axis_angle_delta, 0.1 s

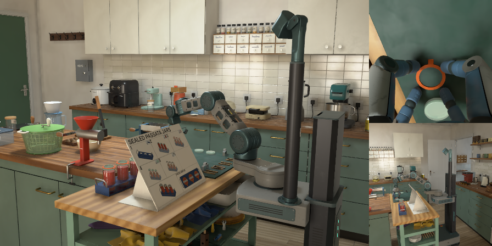R 677 -196 26, 0 0 -100, -52 85 0, 57, tips 0 -38 158, 37 0 157, 0 38 157, -37 0 158. Base. Camera -393 1576 578, 49 -86 -17, -87 -49 1

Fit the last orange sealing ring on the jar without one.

position: 0.0 0.0 0.0; rotation: 0.71 -0.68 -0.20 0.1; gripper: 5.2; thumb: 0.0 0.5 0.0; index: -0.5 0.0 0.0; middle: 0.0 -0.5 0.0; ring: 0.5 0.0 0.0
base: 0.0 0.0 0.0
